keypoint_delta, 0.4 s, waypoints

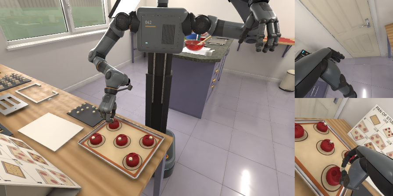R -176 521 611, 1 100 0, -30 0 -95, 2, tips 17 32 108, 25 55 110, 6 45 63, -14 43 56. L 387 127 594, -2 100 0, -11 0 99, 96, tips 17 13 122, 29 -106 123, 6 -107 125, -18 -107 121. Base. Camera 572, 1 53 85, 100 -2 0

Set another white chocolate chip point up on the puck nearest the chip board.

R498515498498500495501500504t501506497i499494496m500500500r500500500 L500500500 B500500500
